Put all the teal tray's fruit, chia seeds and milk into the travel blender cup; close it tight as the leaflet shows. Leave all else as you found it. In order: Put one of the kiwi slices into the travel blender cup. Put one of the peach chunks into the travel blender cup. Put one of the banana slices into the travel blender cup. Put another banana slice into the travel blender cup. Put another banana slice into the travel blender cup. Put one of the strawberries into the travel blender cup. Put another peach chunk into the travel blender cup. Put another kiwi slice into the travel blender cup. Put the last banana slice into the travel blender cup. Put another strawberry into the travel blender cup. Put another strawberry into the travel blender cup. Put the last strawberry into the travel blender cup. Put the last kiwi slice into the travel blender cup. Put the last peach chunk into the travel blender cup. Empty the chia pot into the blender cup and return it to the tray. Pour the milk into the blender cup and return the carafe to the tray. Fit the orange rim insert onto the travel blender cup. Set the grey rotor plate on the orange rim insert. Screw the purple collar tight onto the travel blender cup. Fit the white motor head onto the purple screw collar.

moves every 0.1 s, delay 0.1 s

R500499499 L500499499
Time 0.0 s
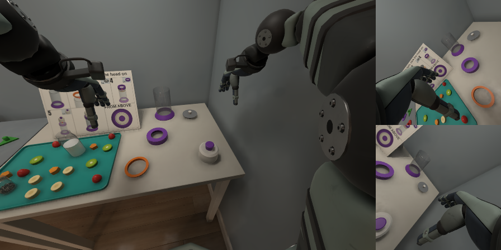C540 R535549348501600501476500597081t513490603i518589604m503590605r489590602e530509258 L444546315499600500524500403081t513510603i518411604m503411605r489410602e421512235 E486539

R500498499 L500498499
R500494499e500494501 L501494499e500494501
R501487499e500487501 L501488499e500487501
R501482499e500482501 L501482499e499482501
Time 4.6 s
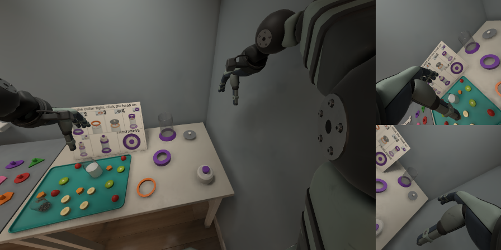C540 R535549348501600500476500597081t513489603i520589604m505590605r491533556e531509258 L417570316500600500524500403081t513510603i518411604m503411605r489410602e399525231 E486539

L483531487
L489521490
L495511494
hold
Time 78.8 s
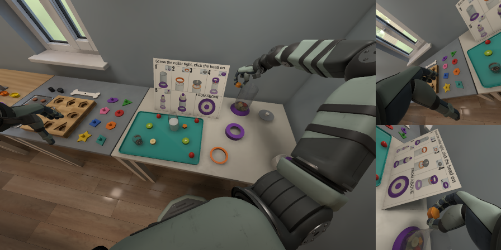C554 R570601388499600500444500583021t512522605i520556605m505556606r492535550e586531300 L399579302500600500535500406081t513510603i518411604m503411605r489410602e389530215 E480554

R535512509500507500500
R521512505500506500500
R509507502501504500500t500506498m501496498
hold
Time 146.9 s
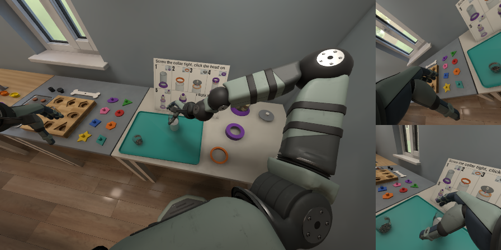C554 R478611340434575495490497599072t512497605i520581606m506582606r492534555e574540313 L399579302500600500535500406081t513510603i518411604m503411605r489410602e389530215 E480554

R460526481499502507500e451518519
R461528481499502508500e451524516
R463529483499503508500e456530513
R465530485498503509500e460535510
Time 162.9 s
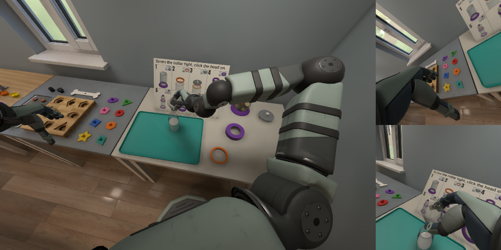C554 R483600348437576517507484598038t513513604i520564605m505563605r492536547e574545316 L399579302500600500535500406081t513510603i518411604m503411605r489410602e389530215 E480554

R461526483497498506500
R461526483497498505500
R461527483497498505500
R462528483498498505500e460525508
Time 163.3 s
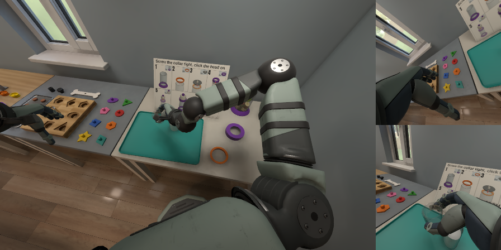C554 R465612340430571511504489599038t513513604i520564605m505563605r492536547e555550322 L399579302500600500535500406081t513510603i518411604m503411605r489410602e390530215 E480554

R462530483498498504500e462528505
R464531484497498505500
R467533485497498506500
R472534487496497506500
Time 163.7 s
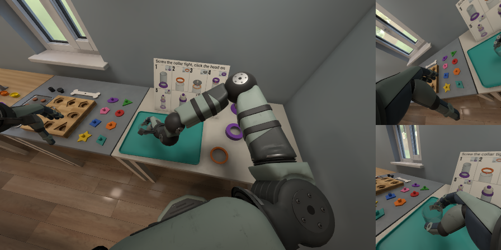C554 R447626333425566506502494600038t513513604i520564605m505563605r492536547e538561325 L399579302500600500535500406081t513510603i518411604m503411605r489410602e390530215 E480554

R477534489496496507500
R487527494497497506500
R496518498498498504500
R501509499499499503500
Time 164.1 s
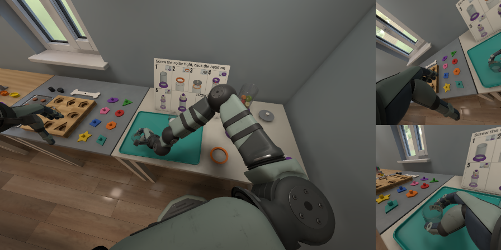C554 R437640328419559499498499600038t513513604i520564605m505563605r492536547e528570323 L399579302500600500535500406081t513510603i518411604m503411605r489410602e390530215 E480554

hold
R502499500500500500500
hold
hold
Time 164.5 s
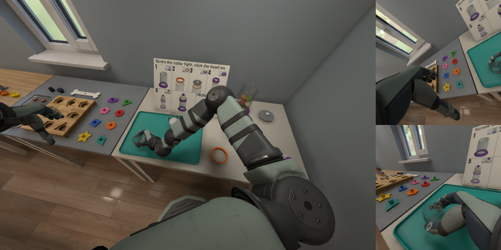C554 R437643328418557498497500600038t513513604i520564605m505563605r492536547e527570323 L399579302500600500535500406081t513510603i518411604m503411605r489410602e390530215 E480554

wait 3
R502500500
hold
hold
R502499499
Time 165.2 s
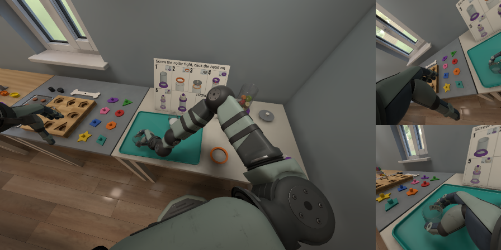C554 R437643328418557498497500600038t513513604i520564605m505563605r492536547e527570323 L399579302500600500535500406081t513510603i518411604m503411605r489410602e390530215 E480554

hold
Rt501505500i500497500m500497500
Rt500501500i500499500m500499500
Rt500499500i500501500m500501500
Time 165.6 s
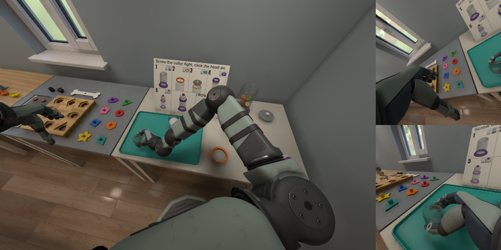C554 R437643328418557498497500600039t513512604i520564605m505563606r492536547e527570323 L399579302500600500535500406081t513510603i518411604m503411605r489410602e390530215 E480554

hold
Rt500499500i500501500m500502500
Ri500502500
Rt500495500i500505500m500505500
Rt500492500i500508500m500509500r500499504
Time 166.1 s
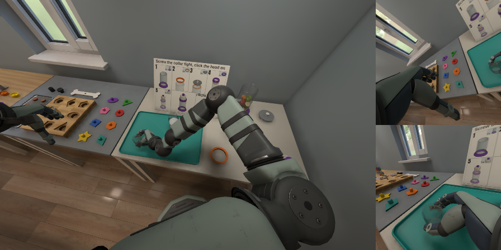C554 R437643328418557498497500600043t513511604i520566605m505565606r492536547e527570323 L399579302500600500535500406081t513510603i518411604m503411605r489410602e390530215 E480554

Rt500491500i500510500m500511500r500498505
Rt500494500r500498506
Rr500499505
Rr500500504
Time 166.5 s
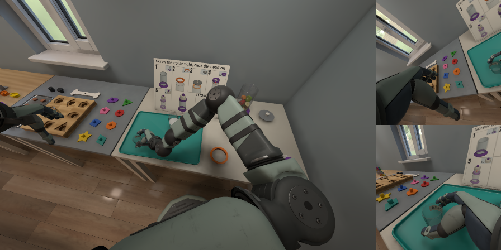C554 R437643328418557498497500600062t512502604i520576605m505576606r492534552e527570323 L399579302500600500535500406081t513510603i518411604m503411605r489410602e390530215 E480554

hold
hold
R502499500
hold
R502499499
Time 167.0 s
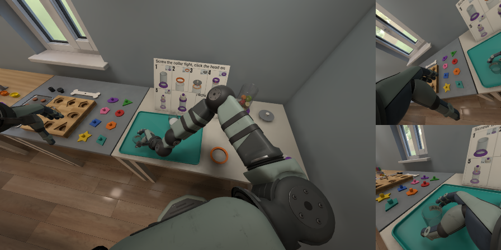C554 R437643328418557498497500600063t512501604i520577605m505577606r492534555e527570323 L399579302500600500535500406081t513510603i518411604m503411605r489410602e390530215 E480554

R503500499
R505499500
R508497500
R514496500
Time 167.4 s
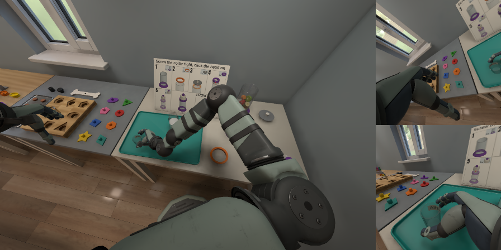C554 R439643328418557498497500600063t512501604i520577605m505577606r492534555e528570323 L399579302500600500535500406081t513510603i518411604m503411605r489410602e390530215 E480554

R522494500
R528491500
R530490500
R526485500500502500500t500497500i500503500m500503500
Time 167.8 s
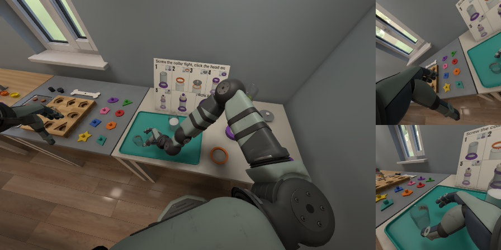C554 R448640329418557498497500600063t512501604i520577605m505577606r492534555e533565324 L399579302500600500535500406081t513510603i518411604m503411605r489410602e390530215 E480554

R516477501500504500500t500494500i500507500m500507500
R513468503500505500500t500492500i500509500m500509500
R519460506500506500500
R524457508500506500500
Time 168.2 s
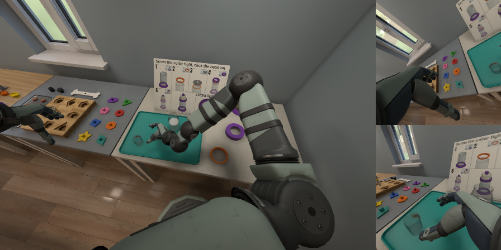C554 R456629330418557503503500600078t512494604i521586605m505584606r492534555e543559325 L399579302500600500535500406081t513510603i518411604m503411605r489410602e390530215 E480554

R528457509500505500500
R531461511500506500500
R534466512500507499500
R539476514500507499500
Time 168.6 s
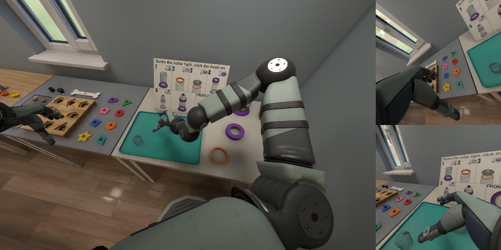C554 R468611335418557510512500599081t512493604i520587605m505586606r492534555e557548322 L399579302500600500535500406081t513510603i518411604m503411605r489410602e389530215 E480554

R543490515500508500500
R543507515500509500500
R539522515501508500500
R532534514500507500500
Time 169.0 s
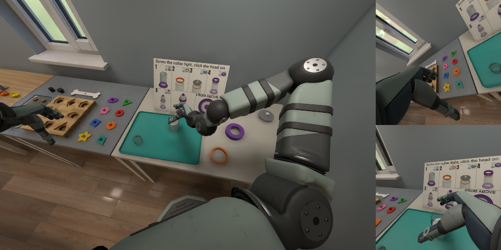C554 R486609342420557520524500597081t512493604i520587605m505586606r492534555e573546317 L399579302500600500535500406081t513510603i518411604m503411605r489410602e389530215 E480554

R524539513500507500500
R514536512501506500500
R503530509501506500500e498529506
R497519504500504500500
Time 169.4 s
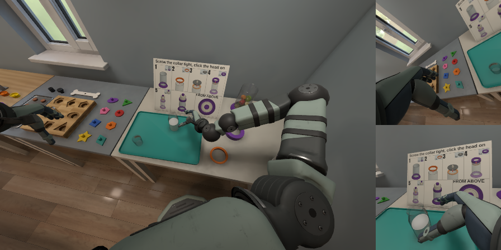C554 R495626348423558528534500594081t512493604i520587605m505586606r492534555e586563316 L399579302500600500535500406081t513510603i518411604m503411605r489410602e389530215 E480554

R496508500
hold
hold
hold
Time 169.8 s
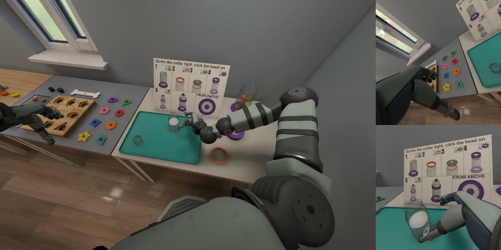C554 R494629349424558530537500593081t512493604i520587605m505586606r492534555e584567318 L399579302500600500535500406081t513510603i518411604m503411605r489410602e390530215 E480554

hold
hold
R499499500
hold
hold
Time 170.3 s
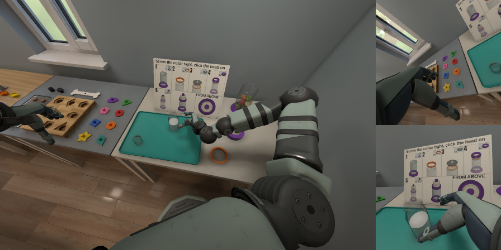C554 R494629349424557530536500593081t512493604i520587605m505586606r492534555e583567318 L399579302500600500535500406081t513510603i518411604m503411605r489410602e389530215 E480554

hold
Ri499500500
Rt500499500i499501500m500501500r500499505
Rt500498499i498502499m499502499r499501521
Rt500497499m499503499r498523543
Ri498503499m498503500r497546543
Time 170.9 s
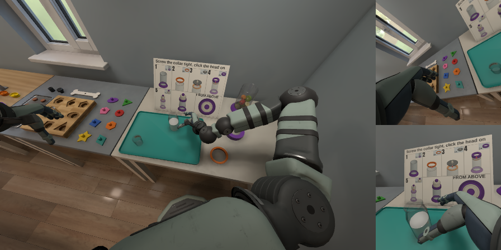C554 R494629349424558530536500593081t512491604i519586605m505587605r491532568e583567318 L399579302500600500535500406081t513510603i518411604m503411605r489410602e389530215 E480554

Rm499502500r499555526
Rr500535506
Rr500519498
hold
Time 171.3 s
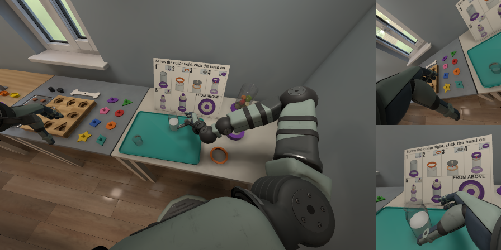C554 R494629349424558530536500593081t512490603i517589604m503590605r490585603e583567318 L399579302500600500535500406081t513510603i518411604m503411605r489410602e389530215 E480554

R496503500t500507501i500497501m500496500r500499499
R489508502i500495501m500495500
R483513506m500495500
R478517508m500499500r500497500
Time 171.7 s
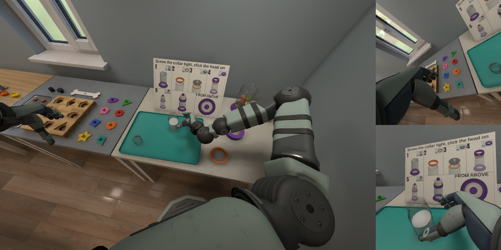C554 R490632350424557530536500593077t512496604i517585605m504586605r490585602e580568320 L399579302500600500535500406081t513510603i518411604m503411605r489410602e389530215 E480554

R478516508t500508501i500497501m500498500r500495500
R483512506t500502500i500498500r500498500
R490508503t500502500i500495500m500495500r500497500
Rt500505500i500497500m500498500
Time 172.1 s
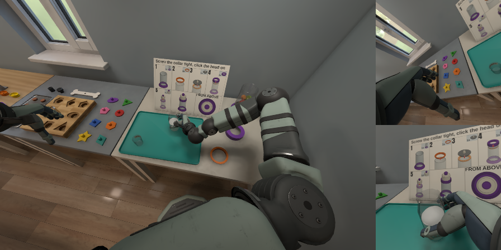C554 R482638353424558530536500593070t512500605i517582606m504584605r490581602e570572324 L399579302500600500535500406081t513510603i518411604m503411605r489410602e390530215 E480554

Rt501515500i500493501m500495500
Rt500501500i500499500m500498500r500497500
Rt500500499i500496499m500494500r500494500
Rt500495499i500495499m500493500r500491500
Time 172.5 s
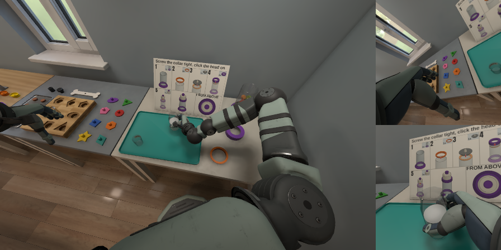C554 R482639354424558530536500593059t513507605i517577606m504579605r490579602e568573324 L399579302500600500535500406081t513510603i518411604m503411605r489410602e389530215 E480554

Rt500498500i500491500m500490500r500490500
Ri500495500m500495500r500495500
Ri500495500m500501500r500496500
Rt500507500i500499500m500501500
